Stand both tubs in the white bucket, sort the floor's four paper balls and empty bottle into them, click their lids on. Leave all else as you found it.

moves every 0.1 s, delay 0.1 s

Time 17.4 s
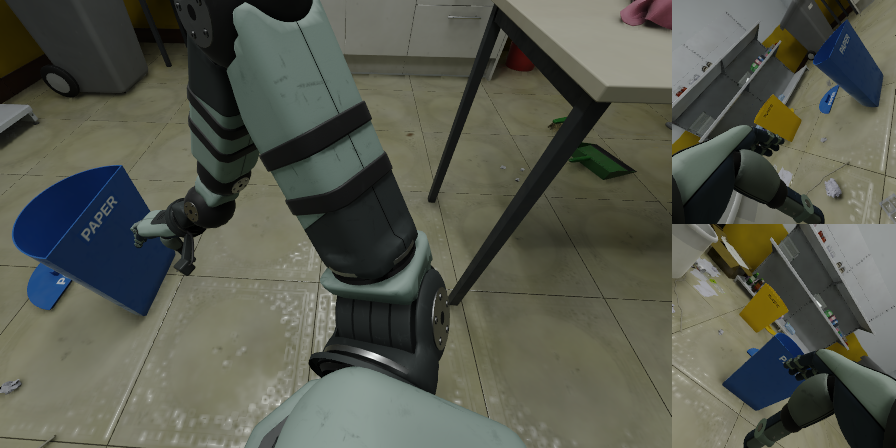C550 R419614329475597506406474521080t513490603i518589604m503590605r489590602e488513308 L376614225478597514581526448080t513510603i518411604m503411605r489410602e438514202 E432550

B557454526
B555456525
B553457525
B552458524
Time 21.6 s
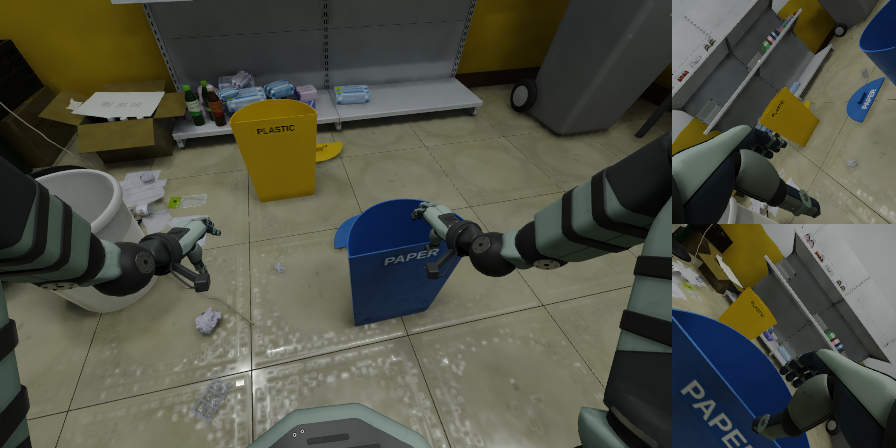C548 R548624354489591539474460588056t513505604i518573605m503574605r490574602e573526292 L437615337502597526492526404071t513500606i518420607m503414605r490415602e448515274 E494548

Rt500502500i500498500r500499500 Li500492498
R499500500t500502500i500496500m500495500r500497500
Rt500505500i500496500
R500501499t500501500i500498500
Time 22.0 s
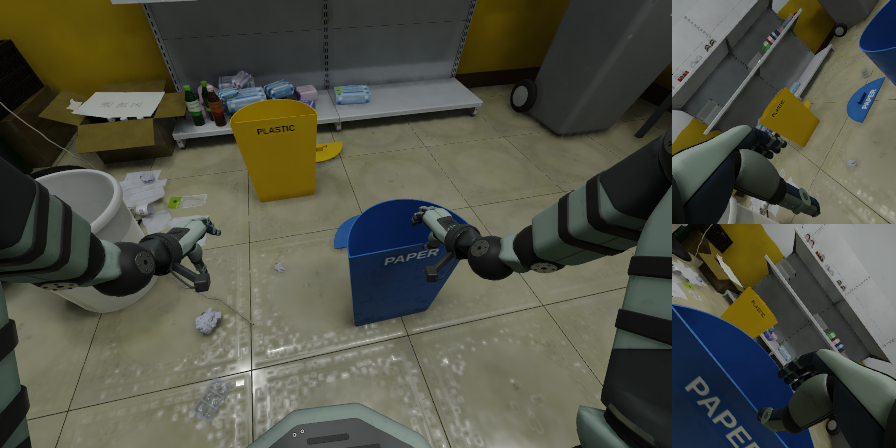C548 R548625354489591539475459588044t513512604i518568606m503570605r490570602e573527293 L437615337502597526492526404074t513504605i518417606m503415605r490415602e448515274 E494548

R500511499t500504500i500496500m500496500r500496500
R499522500500500501500t500503500i500494500m500495500r500495500
R498526500m500495500r500495500
R498524500t500504500i500494500m500495500r500495500
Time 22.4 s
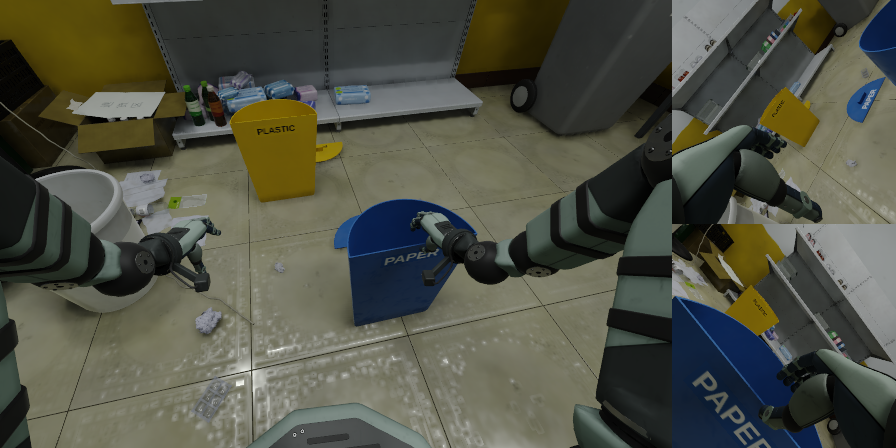C548 R548630354489591539475459588036t513516604i518563606m503566605r490565602e574531296 L437615337502597526492526404077t513506605i518417606m503415605r490415602e448515274 E494548

R498521500500499500500t500504500i500494500m500495500r500495500
R499517499i500494500m500495500r500495500
R499509499t499504500i500494500m500495500r500495500
Rt499504500i500494500m500495500r500495500
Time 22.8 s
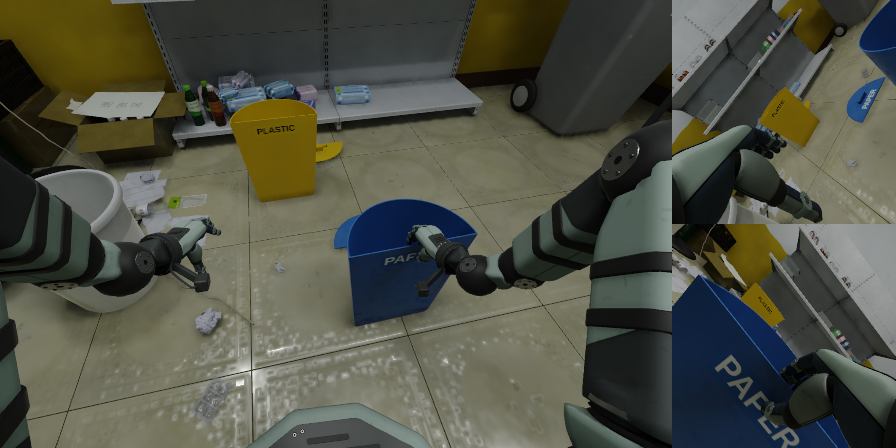C548 R547639354488591539474460588025t513520604i518556606m503560605r490559602e575540301 L437615337502597526492526404077t513506605i518417606m503415605r490415602e448515274 E494548

Rt500504500i500494500m500495500r500495500
Rt500504500i500494500m500495500r500495500
Rt500504500i500493500m500495500r500495500
Rt500505500i500493500m500495500r500495500
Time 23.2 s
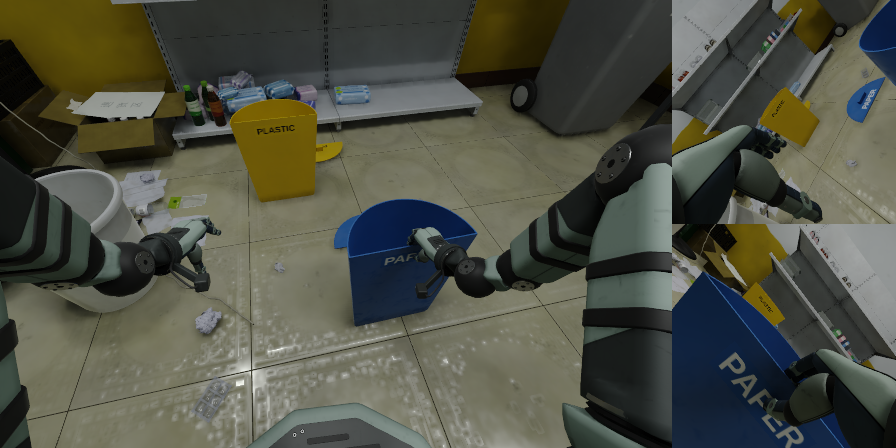C548 R547640354488591539474460588014t513524605i518549606m504554605r490553602e575541302 L437615337502597526492526404077t513506605i518417606m503415605r490415602e448515274 E494548

Rt500505500m500495500r500495500
Rt500503500i500497499m500495500r500494500
Rt500501500m500494500r500494500
Rt500501499m500494499r500495500
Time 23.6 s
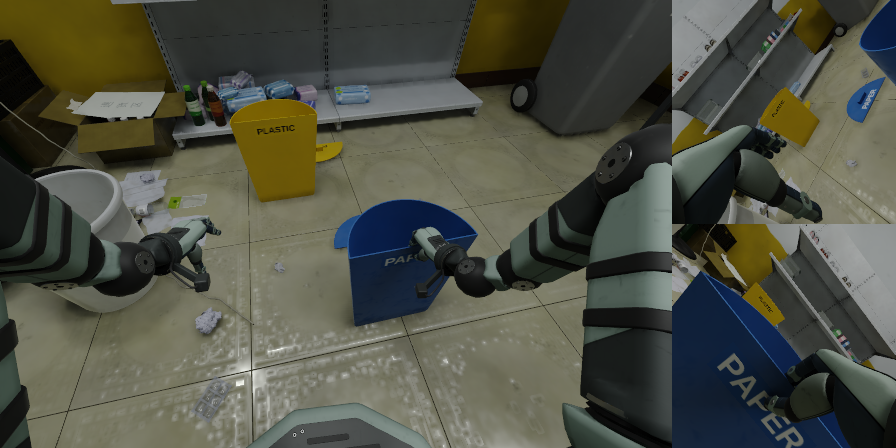C548 R547640354488591539474460588007t512526605i518544606m504548606r490547602e575541302 L437615337502597526492526404077t513506605i518417606m503415605r490415602e448515274 E494548

Rt501511497i499492498m500498499r500495500
R500500500501500500500t503526490i498486494m500497497r500495500
Rt505537481i498479489m500494495
Rt505538479i496479489m501493496
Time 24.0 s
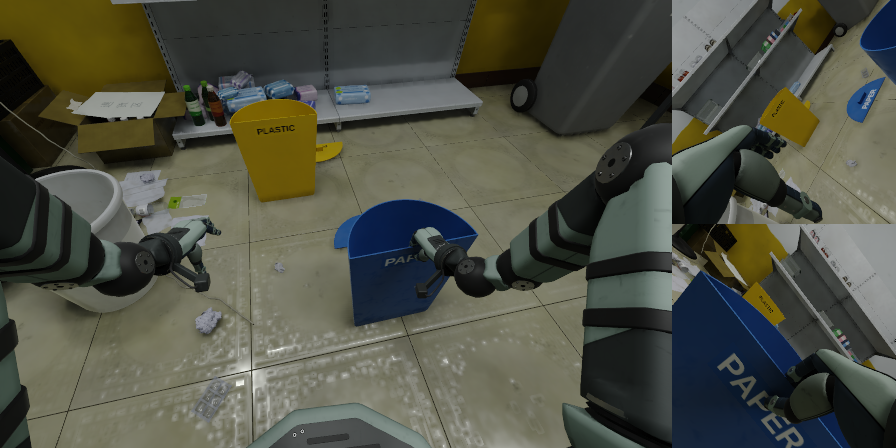C548 R547640354488592538474460588002t513527605i519541605m504543604r489541603e575541302 L437615337502597526492526404077t513506605i518417606m503415605r490415602e448515274 E494548

Rr501494496
R500499500t505536480r502492496
hold
R500497500
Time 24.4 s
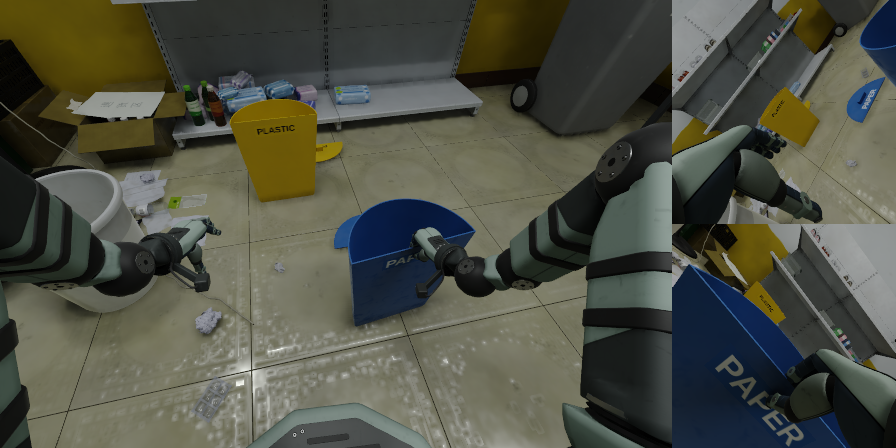C548 R547640354489592538474461588000t512529604i518540605m505540603r489540603e575541302 L437615337502597526492526404077t513506605i518417606m503415605r490415602e448515274 E494548

R500487500
R499474501
R499459500
R499449499
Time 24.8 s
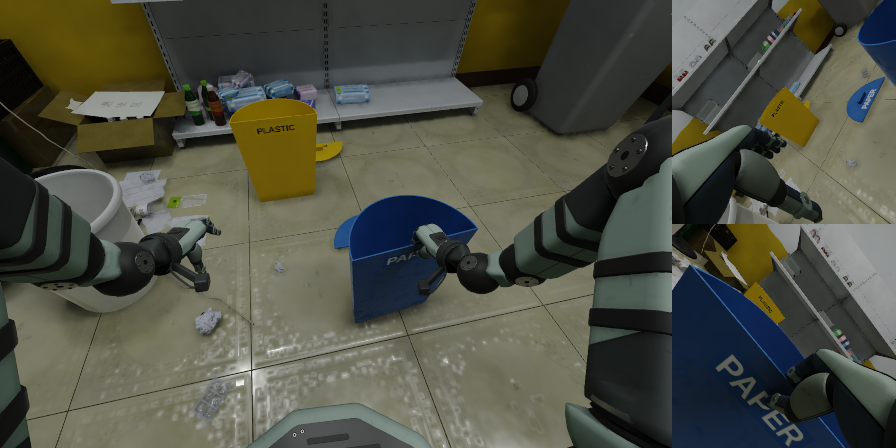C548 R547635354488592538474461588000t512529604i518539605m505540603r489540603e574536299 L437615337502597526492526404077t513506605i518417606m503415605r490415602e448515273 E494548

R499448499
R500451500
R500457500
R500463499
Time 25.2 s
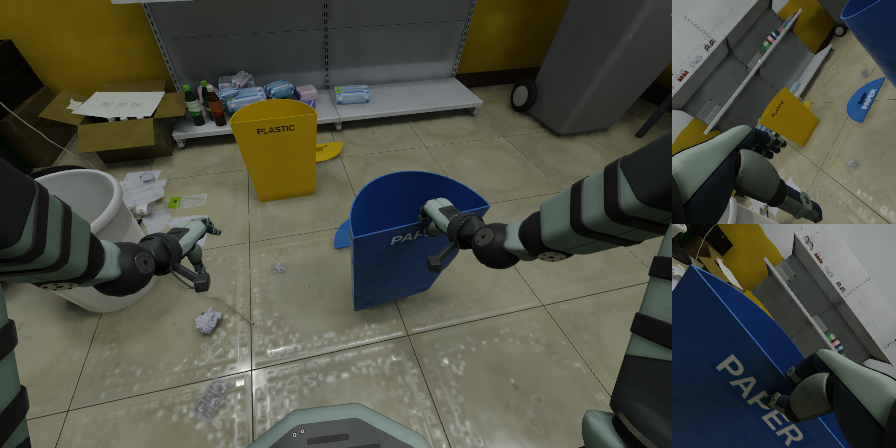C548 R547616354488592538474460588000t512529604i518539605m505540603r489540603e571519286 L437615337502597526492526404077t513506605i518417606m503415605r490415602e448515274 E494548

R500478499
R500491500502501501500i497482490m499495497r502492495
hold
hold
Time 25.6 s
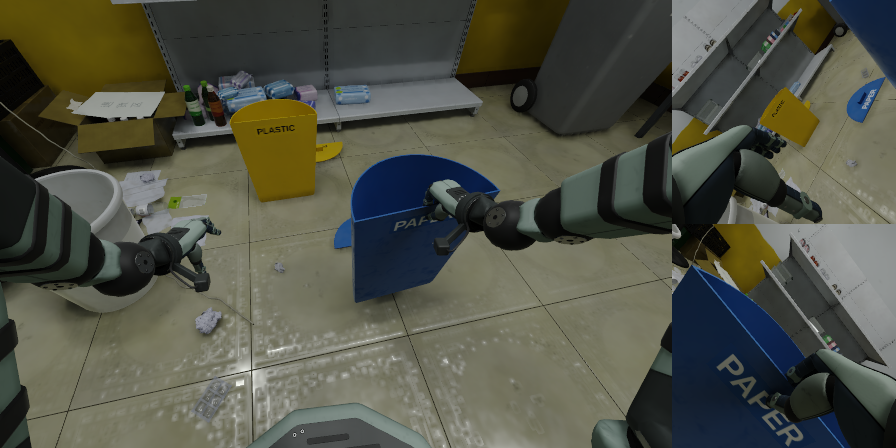C548 R547606354488592538474460588000t512529604i518539605m505540603r490540603e568513279 L437615337502597526492526404077t513506605i518417606m503415605r490415602e448515274 E494548

hold
Rt506536480m500496497r501494496
hold
R499497500
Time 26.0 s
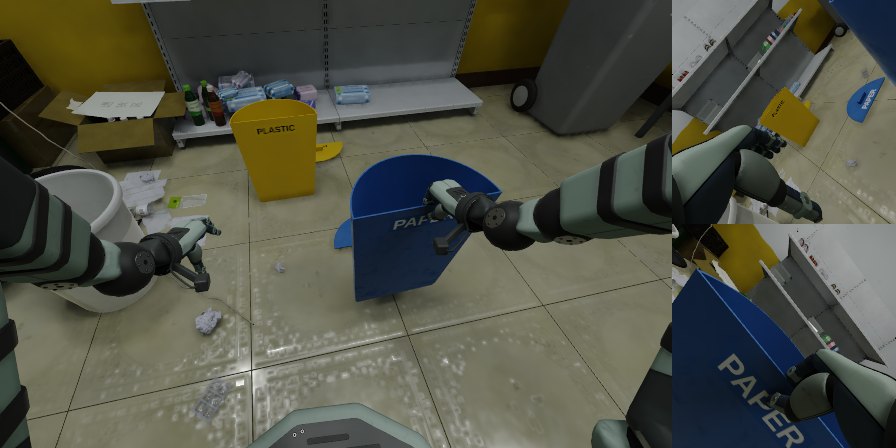C548 R547606354488591539475460588000t513529604i518540605m503540603r491539602e568513279 L437615337502597526492526404077t513506605i518417606m503415605r490415602e448515274 E494548

hold
hold
hold
R500485500
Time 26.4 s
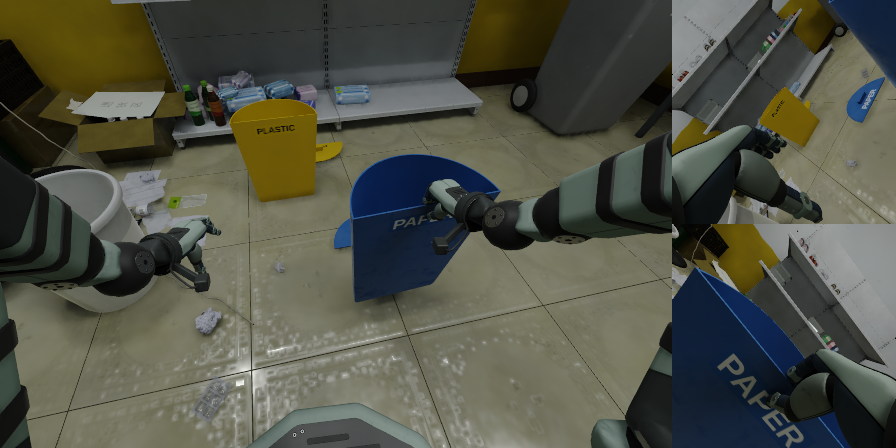C548 R547606354488591539475460588000t513529604i518540605m503540602r491540602e568513279 L437615337502597526492526404077t513506605i518417606m503415605r490415602e448515274 E494548

R500471501
R499457503
R498451506501500500500
R497446508
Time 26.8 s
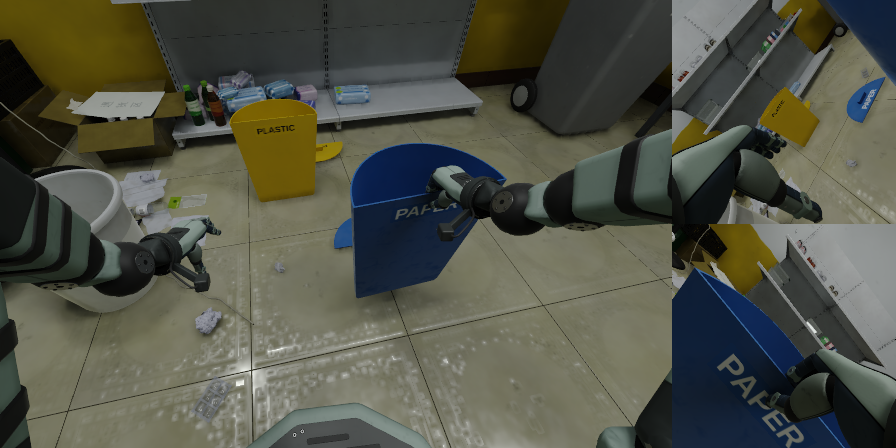C548 R547596355488591539475460588000t513529604i518540605m503540602r491540602e566509272 L437615337502597526492526404077t513506605i518417606m503415605r490415602e448515274 E494548

R497443509500500500500
R498443509e474491481
R498442509500500500500e458494489
R497443508e459498495
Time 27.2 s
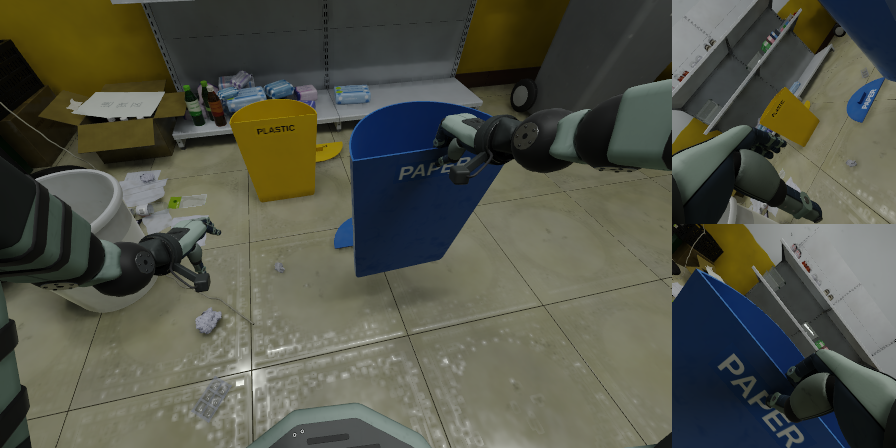C548 R546574359488592537474461589000t513529604i518540605m503540602r491539602e558503260 L437615337502597526492526404077t513506605i518417606m503415605r490415602e448515274 E494548

R497443508500500500500e474501498
R497446508500500500500e489501500
R498451507
R499456506501500500500m501495497r500495497
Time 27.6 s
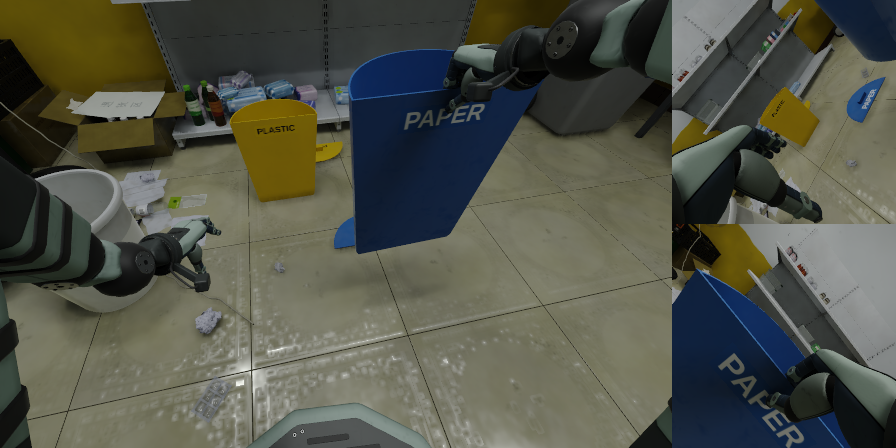C548 R545551363489593535474463589000t513529604i518540605m503540602r491539602e546503258 L437615337502597526492526404077t513506605i518417606m503415605r490415602e448515274 E494548

R499461506
R499468505501500500500
R499475503
R499484501
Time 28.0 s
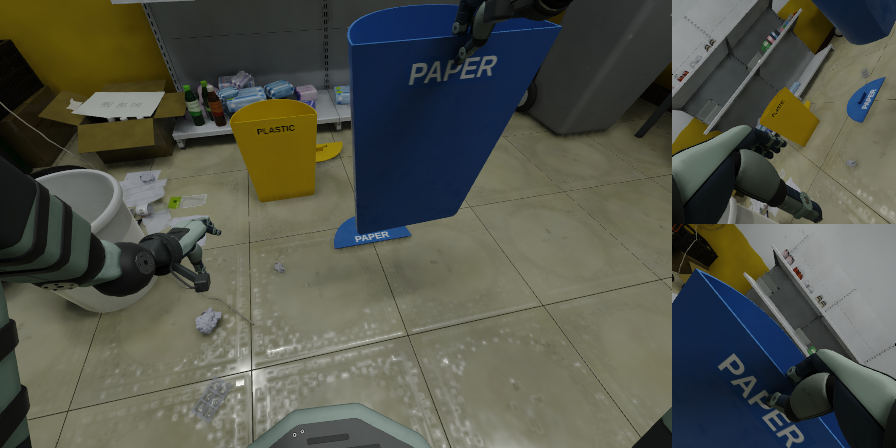C548 R544535366489593534474464590000t513529604i518540605m503540602r490540602e548503259 L437615337502597526492526404077t513506605i518417606m503415605r490415602e448515274 E494548

hold
hold
R500498499501500500500
hold
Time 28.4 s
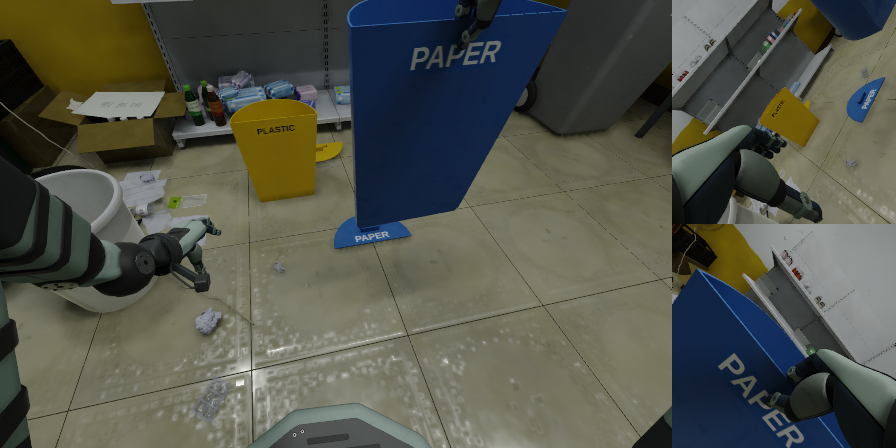C548 R544532367489593534474464590000t513529604i518540605m503540602r489540602e549503260 L437615337502597526492526404077t513506605i518417606m503415605r490415602e448515274 E494548

hold
Ri497482491m501494496r501494497 B501499500
B506498500
B514496500
